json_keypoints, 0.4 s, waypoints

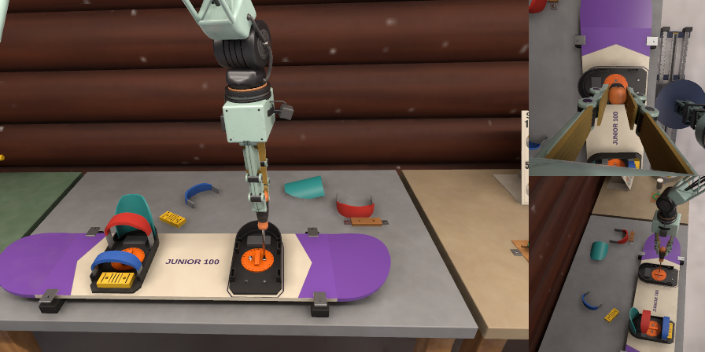R 618 -315 239, -2 -6 -100, -99 13 1, 32. Camera -93 -367 717, 86 5 -51, 4 -100 -3
{"arm": {"points": [620.9, -308.2, 358.8, 644.1, -318.8, 238.7, 592.8, -311.8, 239.3]}}

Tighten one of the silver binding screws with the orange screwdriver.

{"arm": {"points": [625.1, -313.1, 357.8, 632.0, -329.6, 237.7, 606.3, -303.1, 238.3]}}
